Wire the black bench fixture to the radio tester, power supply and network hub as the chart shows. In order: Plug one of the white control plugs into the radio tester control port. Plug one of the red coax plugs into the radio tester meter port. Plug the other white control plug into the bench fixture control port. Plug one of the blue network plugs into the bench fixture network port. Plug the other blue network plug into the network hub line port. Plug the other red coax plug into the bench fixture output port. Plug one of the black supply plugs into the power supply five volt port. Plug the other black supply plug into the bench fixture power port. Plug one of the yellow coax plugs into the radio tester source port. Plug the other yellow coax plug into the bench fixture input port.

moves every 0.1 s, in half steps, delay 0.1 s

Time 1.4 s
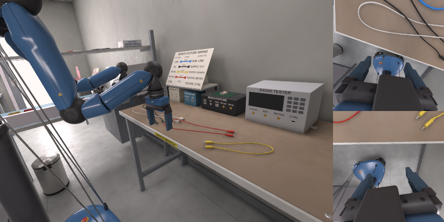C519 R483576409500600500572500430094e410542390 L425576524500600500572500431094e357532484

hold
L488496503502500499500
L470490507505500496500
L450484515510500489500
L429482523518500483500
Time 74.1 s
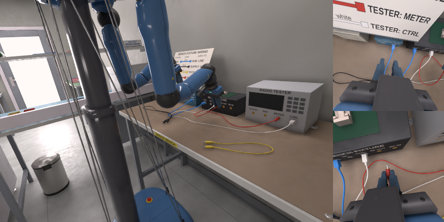C519 R567586480530593521559500419011e494543409 L518555540534591524557500418024e436543497

R520528533502500499500
R510514513
R503502501
hold
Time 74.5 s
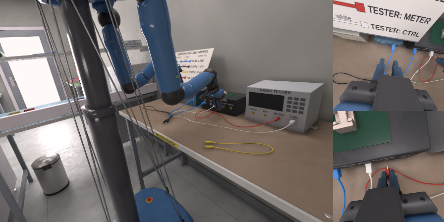C519 R570591487530593522559500419011e499542414 L518555540534591523557500418024e436543497

hold
hold
R507500506
R511500510
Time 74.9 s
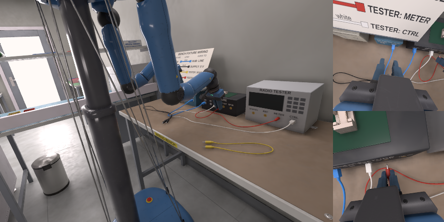C519 R570591486530593522559500419011e499542414 L518555540534591523557500418024e436543497

R513498509
R513498509
R513500509
R516498510
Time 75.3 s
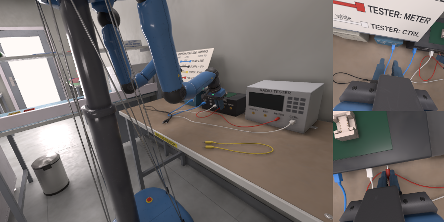C519 R573591489530593522559500419011e501542417 L518555540534591523557500418024e436543497

R517496512
R518496514
R523498516
R526498517
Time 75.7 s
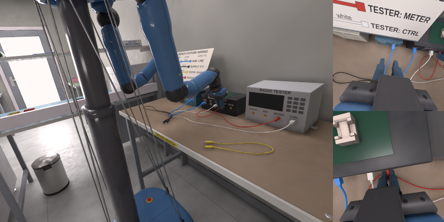C519 R575591490529593521559500419011e504541419 L518555540534591524557500418024e436543497

R520496515
R519496513
R509498505
R499500498
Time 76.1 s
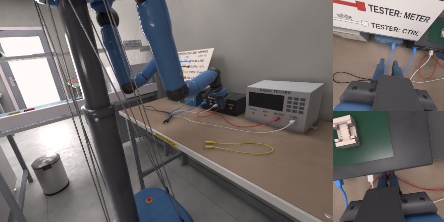C519 R575591490528594521559500419011e505541420 L518555540534591524557500418024e436543497

R496498497
R497498499
hold
hold
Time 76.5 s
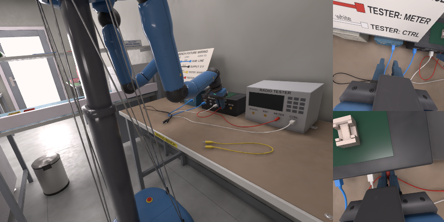C519 R575591490530593522559500419011e503541419 L519555540534591523557500418024e437543497

R497498499500500500513
hold
hold
hold
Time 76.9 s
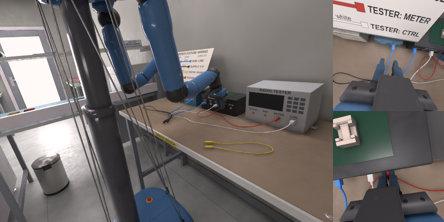C519 R575591490530593522559500419011e503541419 L519555540534591523557500418024e437543497

hold
hold
R500496500 L499502498501502502500
R496482495 L491512486501510506500
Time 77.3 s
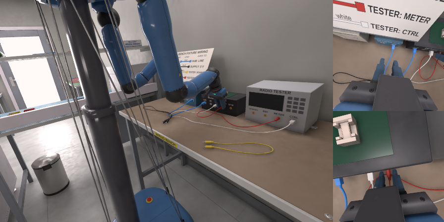C519 R575591490530593522559500419024e503541418 L518555540534591524557500418024e436543497

R490466487 L481524474502520510500
R481460460 L475528465506534513500
R476460434501502497500 L473526462508546516500
R475462419 L475522461508552521500
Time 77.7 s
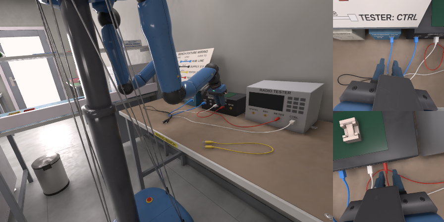C519 R572584484530593522559500419024e500542415 L514561534530593520539507408024e432543494

R481466412 L476522463508554521500
R486470409502502499500 L480520467505554520500
R488472408 L481520469504554518500
R488470408499502498500 L481518469503556516500
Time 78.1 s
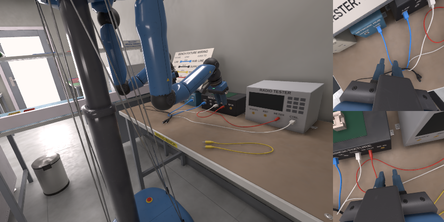C519 R568576464532592523558501419024e490543404 L509565526522596514496515401024e429543493

R488468408499502498500 L481516469501556517500
R489468415 L482514471501556515500
R491470425 L482514471500558513500
R493474443499502498500 L483514473499558512500
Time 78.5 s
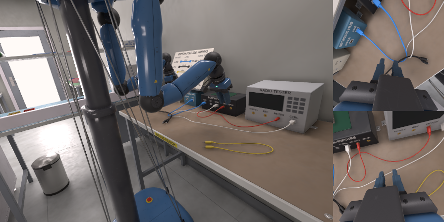C519 R565569445533592523557500418024e479543399 L505569519515599507453513413024e427543492

R496480464 L485514472500556509500
R499490483 L485516472499558507500
L485514472498558505500
L485514472499558503500
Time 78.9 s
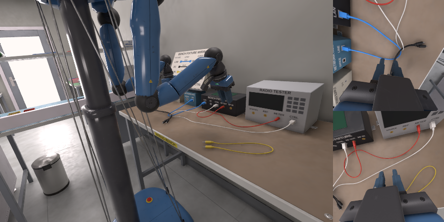C519 R565565438534591523557500418024e476542399 L502573513510599500419508443024e425543492

L484514470497558504500
L484514470496558502500
L484514470496558502500
L483516468495558503500
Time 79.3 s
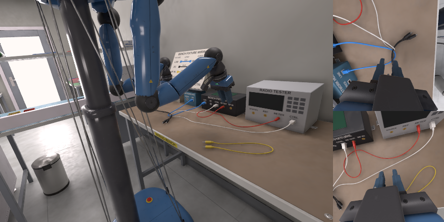C519 R565565438534591523557500418024e476542399 L498576506507600495401506484024e421543491

R500498500 L483516468492558502500
L482516466492558502500
L481518465492558502500
L478522462489558501500
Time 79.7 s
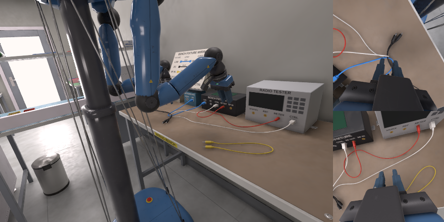C519 R565565438534591523557500418024e476542399 L494580499501599487404505529024e418543491

L476524458487556502500
L472530451488548508500
L470536450490536511500
L474536459493520514500
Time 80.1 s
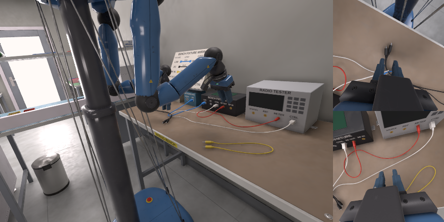C519 R565565438534591523557500418024e476542399 L488586489491598480423506563024e416542491

L480530472497508512500
L489516485499502507500
R500500500
hold
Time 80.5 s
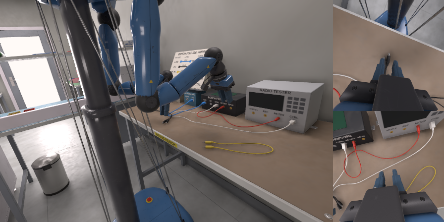C519 R565565438534591523557500418024e476542399 L485592483482596479427501568024e416542492

hold
L489512492499498503500
L479526483
L475534481499498503500
L479536483
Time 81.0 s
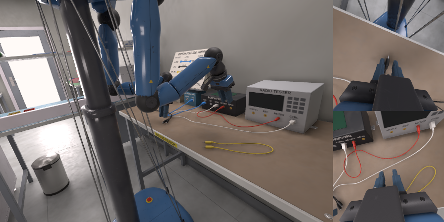C519 R565565438534591523557500418024e476542399 L483594481481596478426501568024e414542492

L488532493501498502500
L498524501
L508514507
L513504514
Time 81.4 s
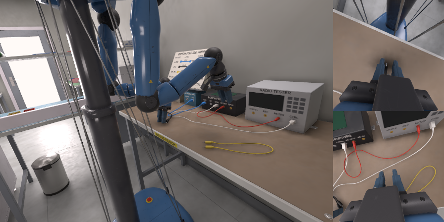C519 R565565438534591523557500418024e476542399 L480601479480596478425500567024e412542493

L516500515
L517500512
L516500510
L514500507
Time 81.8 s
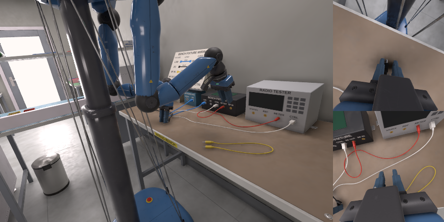C519 R565565438534591523557500418024e476542399 L483602482480596478426500567024e415542492

L508500503
hold
L501500502
hold
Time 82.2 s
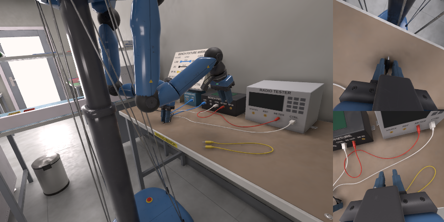C519 R565565438534591523557500418024e476542399 L485602483480596478425500567024e417543492

L500500500
hold
L504500500
L508502503500500500476
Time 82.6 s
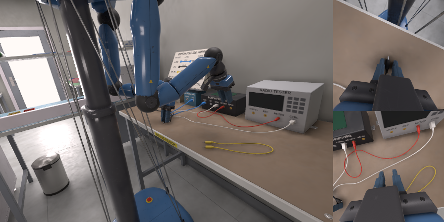C519 R565565438534591523557500418024e476542399 L485602483480596478425500567024e417543492

hold
hold
L503502501
hold
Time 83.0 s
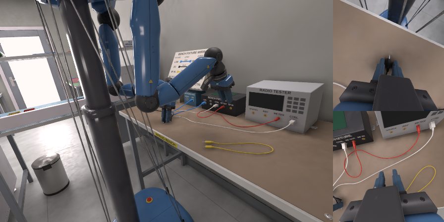C519 R565565438534591523557500418024e476542399 L486602484480596478426500567024e418543492

L499500503500500500500
L498502501
hold
hold
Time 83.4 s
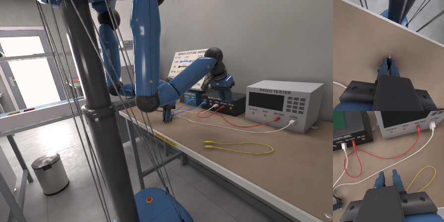C519 R565565438534591523557500418024e476542399 L486602484480596478426500567011e418543492

hold
L498480501
L500456504500498500500
L501440522505486496500
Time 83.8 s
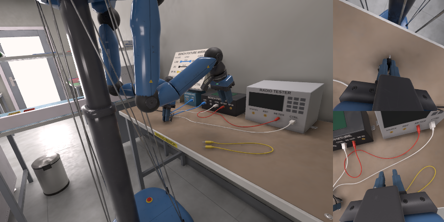C519 R565565438534591523557500418024e476542399 L486599484481596478425500567011e418543492

L503436543510472493500
L501446555514458491500
L501460559514450493500
L500472560514446498500
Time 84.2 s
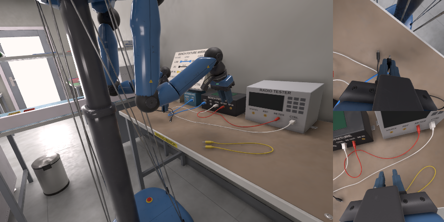C519 R565565438534591523557500418024e476542399 L487587494491598482411501546011e415542491

L500478557515446499500
L501482555513446498500
L501486553511446499500
L498488552512444501500
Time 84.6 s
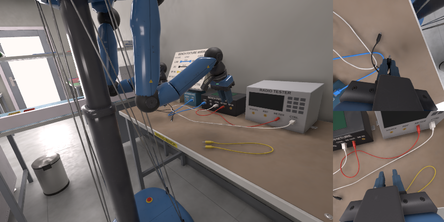C519 R565565438534591523557500418024e476542399 L487582506499599489400499505011e414542488

L497488550510444502500
L499490549508446498500
L501492548507446497500
L500494547506444495500
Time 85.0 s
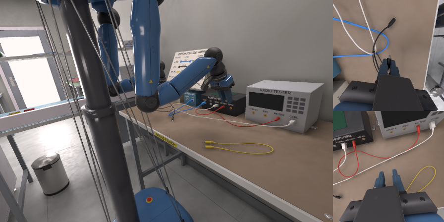C519 R565565438534591523557500418024e476542399 L486580517502600496407500463011e415542487

L500496547506444493500
L500496547506446493500
L502496546506446490500
L502496546506446488500
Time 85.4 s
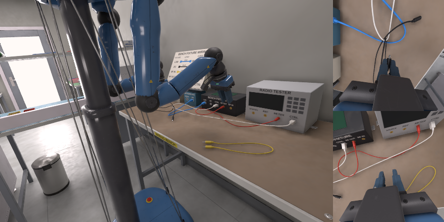C519 R565565438534591523557500418024e476542399 L486579528508600502432507427011e417542486

L501498548503446488500
L501498548502446486500
L503500547500446487500
L503500549499448485500
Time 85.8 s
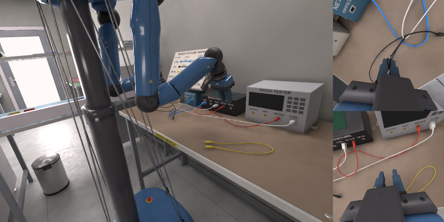C519 R565565438534591523557500418024e476542399 L487578539516598509469513406011e418542484

L502500550499448483500
L501502553499448483500
L503504554499448483500
L505504557496448482500
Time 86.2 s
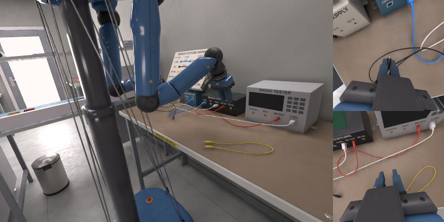C519 R565565438534591523557500418024e476542399 L487579550524596515511513401011e420543484

L505506562495448480500
L507510572494450478500
L509514580495456480500
L512522587498470486500
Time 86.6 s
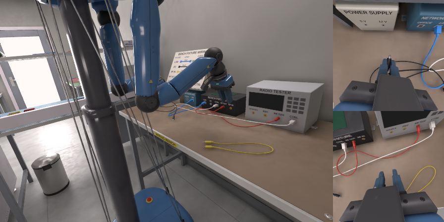C519 R565565438534591523557500418024e476542399 L488581565532592522549504413011e424543487

L515528592500484491500
L518532589
L521536578
L520530557
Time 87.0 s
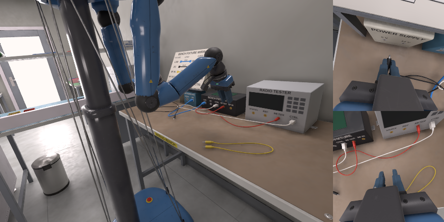C519 R565565438534591523557500418024e476542399 L492588585534591525559500419011e432543499

L514520535
L506510517
hold
hold
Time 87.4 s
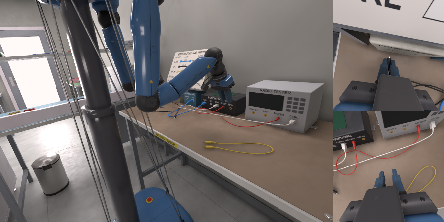C519 R565565438534591523557500418024e476542399 L495592592534591525559500419011e436542507

hold
hold
hold
hold
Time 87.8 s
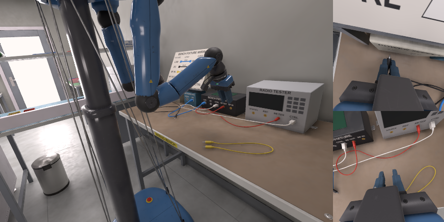C519 R565565438534591523557500418024e476542399 L494592592534591525559500419011e436542507

L500498500
hold
hold
hold
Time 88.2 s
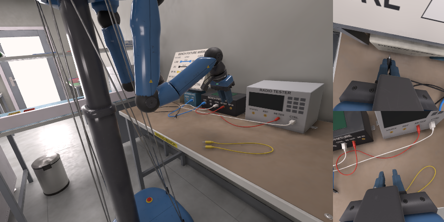C519 R565565438534591523557500418024e476542399 L495592592534591525559500419011e436542507

hold
hold
hold
hold
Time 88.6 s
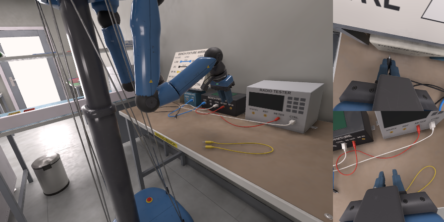C519 R565565438534591523557500418024e476542399 L495592592534591525559500419011e436542507

hold
hold
hold
hold
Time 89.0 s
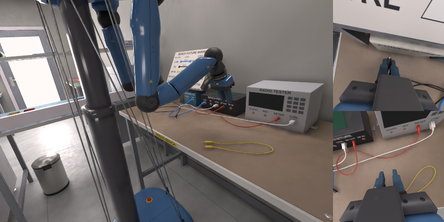C519 R565565438534591523557500418024e476542399 L495592592534591525559500419011e436542507

hold
hold
hold
hold
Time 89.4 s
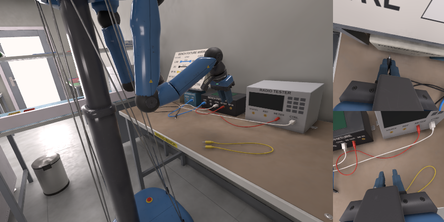C519 R565565438534591523557500418024e476542399 L495592592534591525559500419011e436542507

hold
hold
hold
hold
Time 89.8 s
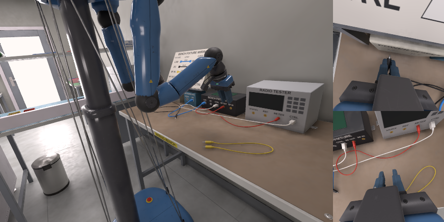C519 R565565438534591523557500418024e476542399 L495592592534591525559500419011e436542507

hold
hold
hold
hold
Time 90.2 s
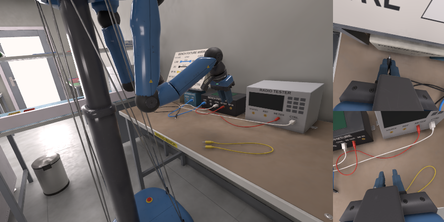C519 R565565438534591523557500418024e476542399 L495592592534591525559500419011e436542507

hold
hold
hold
hold
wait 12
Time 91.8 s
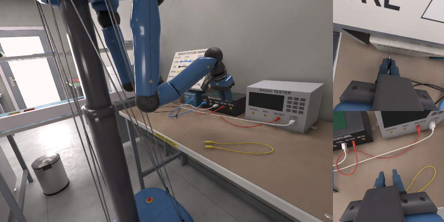C519 R565565438534591523557500418024e476542399 L495592592534591525559500419011e436542507

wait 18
L507498506500498500500
L514498511
L515498513
L514500511
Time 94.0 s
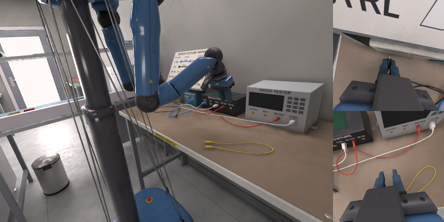C519 R565565438534591523557500418024e476542399 L496592593534591525559500420011e437541509

hold
L504498505
hold
hold
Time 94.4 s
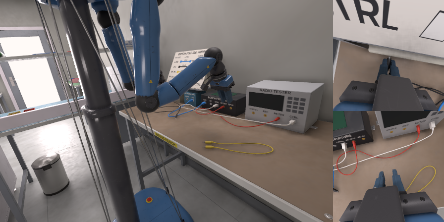C519 R565565438534591523557500418024e476542399 L497592594534591525559500420011e438541510

hold
hold
L511498508
L518498514
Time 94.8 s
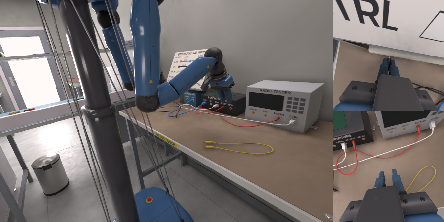C519 R565565438534591523557500418024e476542399 L497592594533591525559500420011e438541510

L521498517
L525498519
L521498517
L518498514
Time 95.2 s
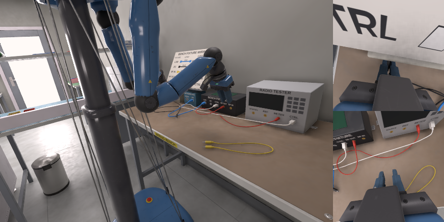C519 R564565438534591523557500418024e476542399 L499592595532592524559500420011e440540513

L508498507
L498500501
L497500499
hold
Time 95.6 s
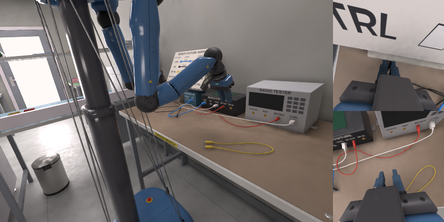C519 R565565438534591523557499418024e476542399 L499592595533591525559500419011e439541511

L499498498
hold
L500500500
hold
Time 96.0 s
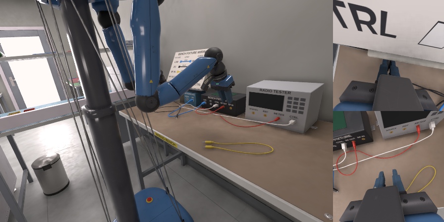C519 R565565438534591523557500418024e476542399 L499592595534591525559500420011e439541511

hold
hold
L497500499500500500513
hold
hold
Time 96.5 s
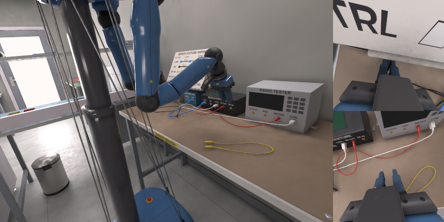C519 R565565438534591523557500418024e476542399 L499592595534590525559500420011e439541511

hold
hold
hold
L500498500
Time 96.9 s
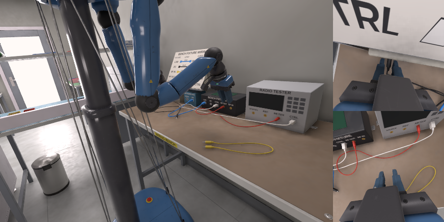C519 R565565438534591523557500418024e476542399 L498592595534591525559500420024e439541511

L495484494
L488466484500502500500
L487460459501514506500
L493464435503528512500
